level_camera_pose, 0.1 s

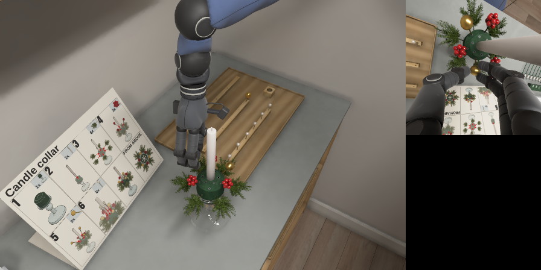R -26 676 555, -1 97 -26, -33 -25 -91, 13, tips 0 -18 176, 15 19 178, -15 18 178. Base. Camera 898, 0 73 68, 100 0 0
R493669389499597474467475409013t500500500i500500500m500500500 B500500500

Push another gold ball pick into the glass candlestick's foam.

R494670388499597474467475409000t500503498i500498499m500497499
